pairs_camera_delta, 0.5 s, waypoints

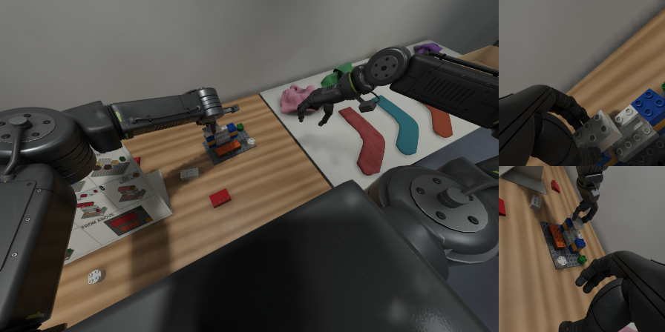R 189 -140 507, 0 51 86, -92 -34 20, 44, tips 13 11 104, 20 68 105, 5 68 105, -9 34 55, -18 32 50. L -143 -142 619, 0 50 86, 50 75 -44, 26, tips 14 -19 104, 20 -58 105, 6 -58 105, -8 -36 47, -18 -35 43. Base. Camera 559, 0 -50 -86

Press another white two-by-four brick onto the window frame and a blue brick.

R: position x=+0 y=+0 z=+0 rotation rx=+0.0 ry=+0.0 rz=+0.0 grip=-1 thumb thumb_x=+0 thumb_y=-1 thumb_z=+0 index index_x=+0 index_y=+1 index_z=+0 middle middle_x=+0 middle_y=+0 middle_z=+0 ring ring_x=+0 ring_y=+0 ring_z=+0 little little_x=+0 little_y=+0 little_z=-1 | L: position x=-2 y=+3 z=+4 rotation rx=-0.1 ry=-0.3 rz=-0.4 grip=-15 thumb thumb_x=+3 thumb_y=-29 thumb_z=-11 index index_x=-2 index_y=+15 index_z=-5 middle middle_x=-2 middle_y=+15 middle_z=-6 ring ring_x=+0 ring_y=+1 ring_z=+0 little little_x=+0 little_y=+0 little_z=+0 | base forward=+0 left=+0 turn_left=+0.0
